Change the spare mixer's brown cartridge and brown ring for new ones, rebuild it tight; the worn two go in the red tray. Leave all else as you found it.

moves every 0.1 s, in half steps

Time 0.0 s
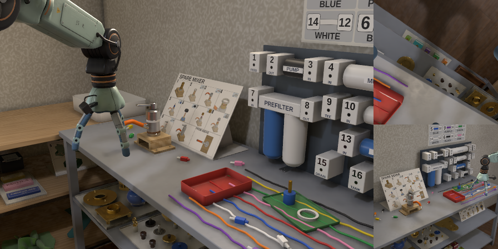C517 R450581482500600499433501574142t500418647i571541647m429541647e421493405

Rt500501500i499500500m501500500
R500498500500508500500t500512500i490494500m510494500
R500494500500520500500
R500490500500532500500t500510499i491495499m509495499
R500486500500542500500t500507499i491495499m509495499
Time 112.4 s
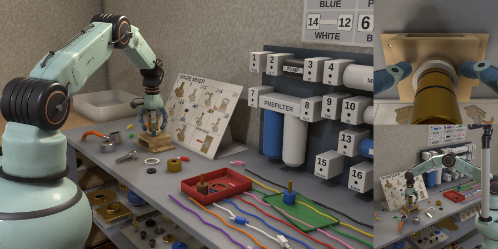C517 R464617627499600500487499599065t500459646i535520646m465520647e442514553

R500476500
R500454500
R500444500
R500442500500502500500
R496438501499506499500
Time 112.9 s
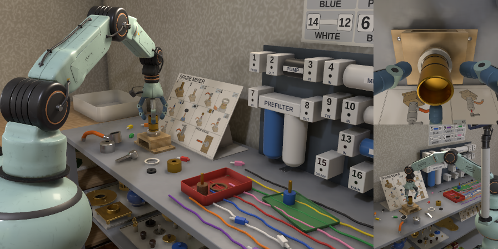C517 R464604627500600501489499599065t500459646i535520646m465520647e441509550

R489436502499510498500
R464444508499518496500
R437460516498526494500
R408488525496538493500
R389516531496548490500
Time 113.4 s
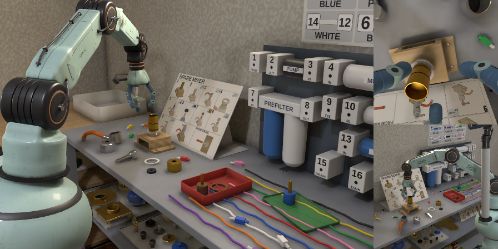C517 R448594631505600498515501599065t500459646i535520646m465520647e433504550

R383540534499552487500
R388558530499554487500
R403574527501550489500i500500501
R421584522502544487500
R450576512502532490500
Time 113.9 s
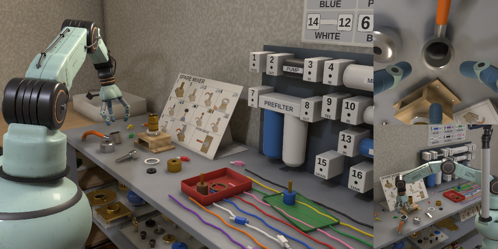C517 R422612638516598493557496582066t500459646i535520647m465520647e416519560

R476562506503520495500
R493532501
R500510500
R500500500500500500500
hold
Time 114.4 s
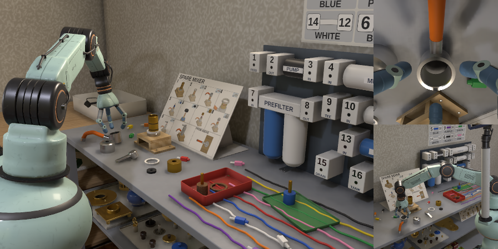C517 R420618638517598493562495579066t500459646i535520647m465520647e413524562

hold
R504516499
R506532498
R506540498499500498500
R506538498
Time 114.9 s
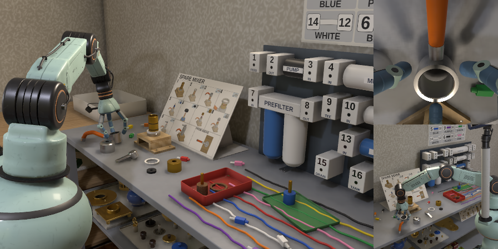C517 R421625638518598492562495579066t500459646i535520647m465520647e414528563

R504530499
R504520499
R503510500
hold
hold
hold
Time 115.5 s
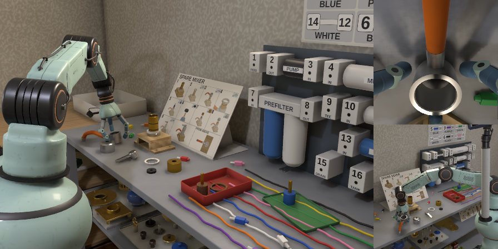C517 R422629638518598493562495579066t500459646i535520647m465520647e414531564

Rt500511501i489494500m510494500
hold
Rt500505500i497498499m504498500
Rt500506497i491494496m508495497
Rt500516493i479488490m519489491
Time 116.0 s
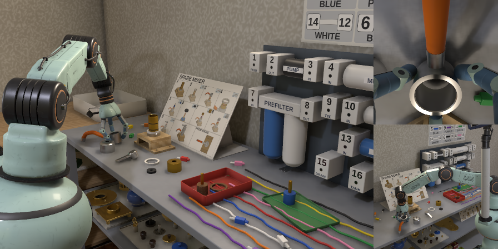C517 R422629638518598492562495579050t500467646i528516646m472516646e414531564

Rt500524490i470482484m529483485
R500496500i471483485
R497492500m527484486
R497474500499498501500
R497446503500492503500
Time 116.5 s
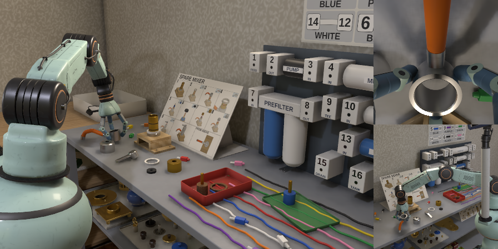C517 R422625638518598492560495580048t500468646i527516646m473516646e414529563

R510418499500482506500
R535400491498468510500
R563396484498458513500
R584404477499452514500
R598418472499450514500i472482485
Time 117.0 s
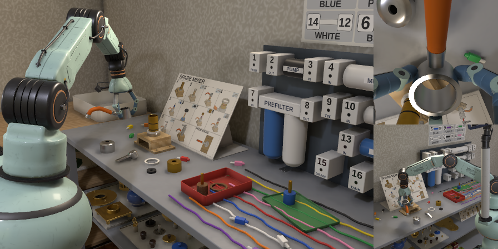C517 R437600634509600497528500596048t500468646i527516646m473515646e423510556

R607430470499448514500
R607448470501452513500
R605468471501460510500
R585492476501470507500
R553516485501480504500
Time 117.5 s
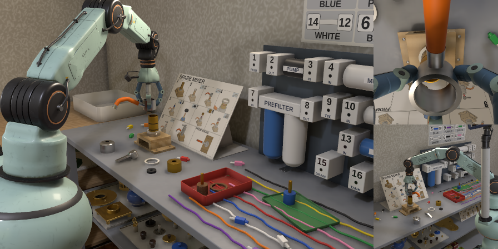C517 R463591627500600500491500600048t500468646i527516646m473515646e438503548

R526522493501488501500
R509512498
Ri473481486m526485487
hold
hold
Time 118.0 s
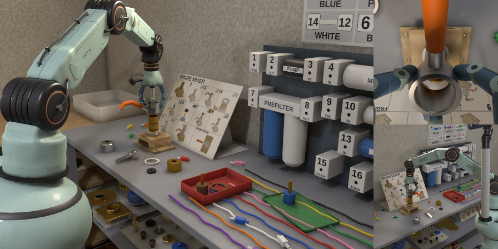C517 R465594627500600500488500599048t500468646i528515646m473516646e440504548

R498512501498504501500
R500522503497506503500
R500522503497504503500
R501518502
R500520500
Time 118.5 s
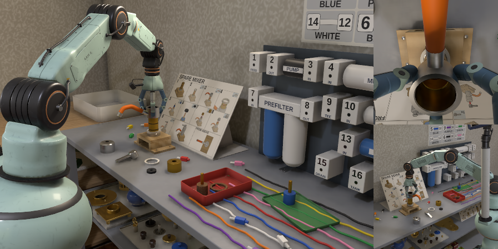C517 R465599627498600499490501600048t500468646i528515646m474516646e441507549

R500524500
R499532499
R500540497
R500544500
R500540500
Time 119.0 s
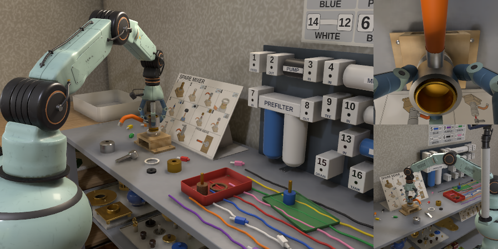C517 R464610627498600499490501600048t500468646i528515646m474516646e441511551

R500526500
R500512500
R500508500
R500508500
Ri472482485m525483487
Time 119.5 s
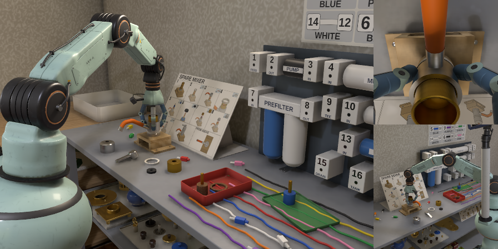C517 R464613627498600499490501600048t500468646i528515646m473516645e442514552

R500502500
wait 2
R500504500t500512496i485490494m513491495
Rt500499500i499500500m501500500
Rt500498500i502501500m498501500
Rt500496500i503502500m497502500
Rt500493500i507504500m492504500
Rt500493500i507504500m492504500
Rt500496500i504503500
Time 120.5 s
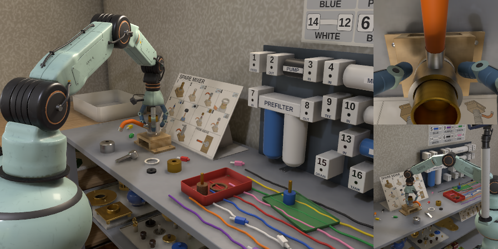C517 R465614627498600499490501600064t500459646i535519646m466519646e442514553

Rm498502500
R500486500m499501501
R500464500
R500448500
R500442500
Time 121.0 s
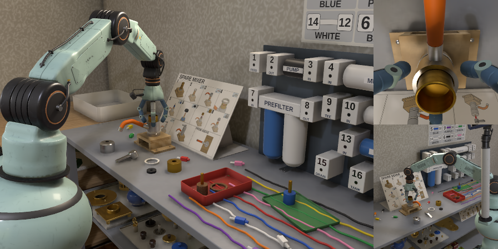C517 R465607627498600499490501600068t500458646i536521646m463521647e441511551

R502444496500498500500
R502446487500496500500
R502462463500490500500
R501486432500480500500
R502510405500472500500
